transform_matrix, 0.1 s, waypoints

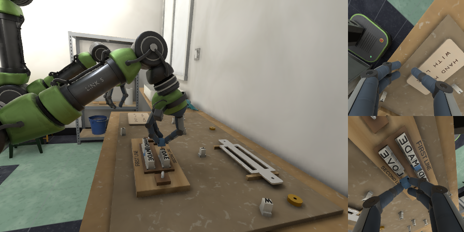R 550 -96 885, -4 29 -96, -89 42 17, 7, tips 0 -13 145, 12 14 147, -12 9 146. L 407 289 896, 1 0 -100, 83 56 0, 21, tips 0 20 146, 12 -19 147, -12 -18 147. Base. Camera 446 -552 1080, 27 93 -27, 96 -26 7
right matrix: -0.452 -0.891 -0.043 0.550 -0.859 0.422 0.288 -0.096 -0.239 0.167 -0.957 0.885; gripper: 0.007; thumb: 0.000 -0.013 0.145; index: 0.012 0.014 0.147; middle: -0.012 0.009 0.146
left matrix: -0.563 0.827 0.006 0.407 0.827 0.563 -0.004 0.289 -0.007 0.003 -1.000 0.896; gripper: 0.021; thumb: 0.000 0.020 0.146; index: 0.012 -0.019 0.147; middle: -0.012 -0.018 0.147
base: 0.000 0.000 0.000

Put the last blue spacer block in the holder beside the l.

right matrix: -0.452 -0.891 -0.043 0.550 -0.859 0.421 0.291 -0.096 -0.241 0.168 -0.956 0.868; gripper: 0.000; thumb: 0.000 -0.011 0.144; index: 0.012 0.008 0.145
left matrix: -0.558 0.830 -0.001 0.408 0.830 0.558 -0.004 0.289 -0.003 -0.003 -1.000 0.897; thumb: 0.000 0.019 0.146; middle: -0.012 -0.019 0.147
